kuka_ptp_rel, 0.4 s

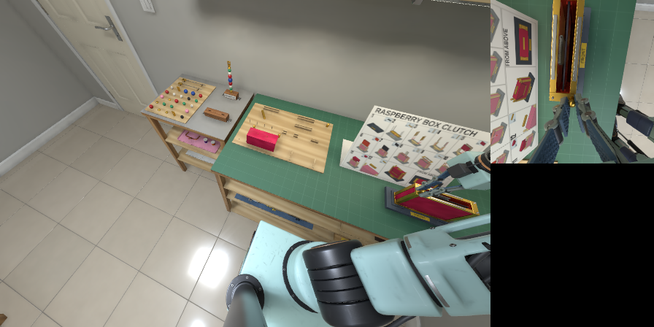R joints 55 41 23 90 -19 53 -136, 454 -347 159, 0 0 -100, -94 -35 0, 13. Torso joints 399. Base. Camera -18 163 719, 48 21 -85, 40 -91 0

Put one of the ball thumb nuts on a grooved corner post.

PTP_REL {A1 -7.81, A2 -1.56, A3 -11.38, A4 0.14, A5 9.40, A6 -1.45, A7 42.38}
GRIP(0.0)
